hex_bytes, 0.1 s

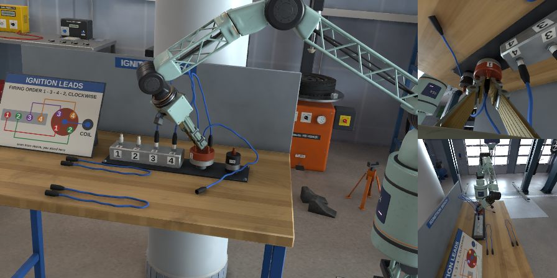R 4 574 1560, 51 77 39, -59 -1 81, 17. Base. Camera 692, 2 34 94, 100 -7 0

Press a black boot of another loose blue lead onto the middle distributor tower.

800800800800800800FFF800800800
